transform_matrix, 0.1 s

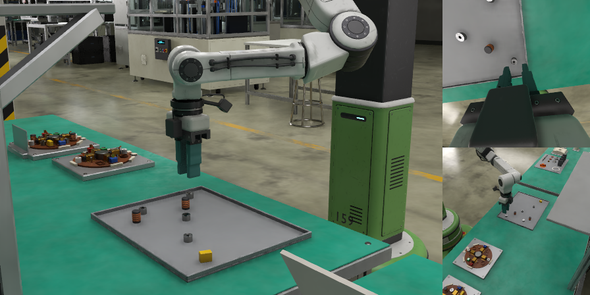R 608 56 66, 1 0 -100, -1 -100 0, 26. Base. Camera 1263 1004 411, -60 -76 -25, -78 62 -1
matrix: 1.000 -0.012 0.006 0.608 -0.012 -1.000 -0.003 0.056 0.006 0.003 -1.000 0.066; gripper: 0.026
base: 0.000 0.000 0.000

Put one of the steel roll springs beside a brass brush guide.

matrix: 1.000 -0.013 0.006 0.607 -0.013 -1.000 0.001 0.060 0.006 -0.001 -1.000 0.053
